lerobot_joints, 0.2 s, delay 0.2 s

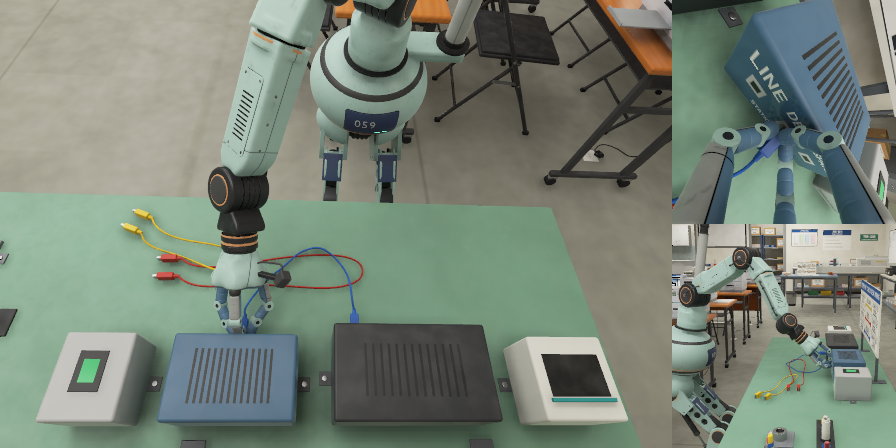R joints 29 47 92 114 26 -72, 624 -275 56, 73 -1 -69, 32 -88 35, 4, tips 0 -15 146, 1 0 139, -11 8 145. Torso joints 230. Base. Camera 806 -148 713, -53 6 -85, 2 100 6
{"j1.pos": 29.4, "j2.pos": 46.8, "j3.pos": 91.5, "j4.pos": 113.6, "j5.pos": 26.0, "j6.pos": -71.7, "grip.pos": 3, "thumb_x.pos": 0.0, "thumb_y.pos": -15.4, "thumb_z.pos": 145.8, "index_x.pos": 1.1, "index_y.pos": 0.3, "index_z.pos": 139.4, "middle_x.pos": -11.0, "middle_y.pos": 8.4, "middle_z.pos": 144.5, "t1.pos": 230.0, "forward.pos": 0.0, "left.pos": 0.0, "turn_left.pos": 0.0}

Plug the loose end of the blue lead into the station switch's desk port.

{"j1.pos": 29.6, "j2.pos": 45.4, "j3.pos": 93.3, "j4.pos": 112.9, "j5.pos": 25.7, "j6.pos": -71.3, "grip.pos": 7, "thumb_x.pos": 0.0, "thumb_y.pos": -19.0, "thumb_z.pos": 146.7, "index_x.pos": 4.3, "index_y.pos": 2.6, "index_z.pos": 140.1, "middle_x.pos": -14.6, "middle_y.pos": 9.3, "middle_z.pos": 144.9, "t1.pos": 230.0, "forward.pos": 0.4, "left.pos": -0.1, "turn_left.pos": 0.0}
